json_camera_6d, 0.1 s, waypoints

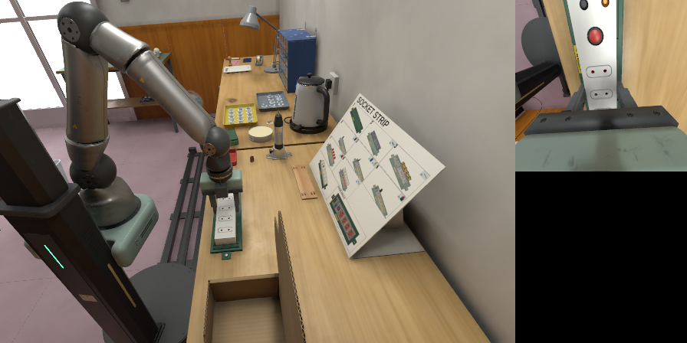R -93 108 783, 5 81 58, 100 -8 3, 53. Base. Camera 575, -6 -81 -58
{"arm": {"position": [-0.093, 0.108, 0.783], "rotation": [-0.070, -0.577, 0.814, 0.996, -0.083, 0.027], "gripper": 0.053}, "base": [0.000, 0.000, 0.000]}

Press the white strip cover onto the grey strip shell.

{"arm": {"position": [-0.093, 0.113, 0.786], "rotation": [-0.066, -0.575, 0.815, 0.997, -0.078, 0.026], "gripper": 0.043}, "base": [0.000, 0.000, 0.000]}
